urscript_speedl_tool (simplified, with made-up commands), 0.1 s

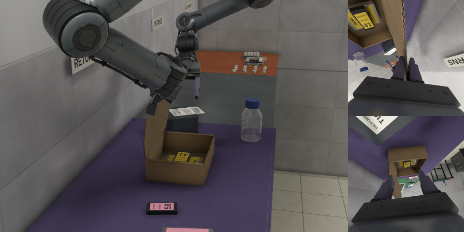R 40 459 1519, -5 72 -70, 100 -1 -8, 66. L -49 380 1262, -19 53 83, -80 -57 18, 15. Base. Camera 640, 0 33 94, 100 0 0

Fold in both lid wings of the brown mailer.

right: speedl(in_tool([-0.014, -0.210, -0.059, -0.03, -0.22, -0.07]), a=5)
right: rq_move(76)
left: speedl(in_tool([-0.010, -0.034, -0.007, -0.43, 0.03, 0.53]), a=5)
left: rq_move(243)
set_base([0.000, 0.000, 0.00])
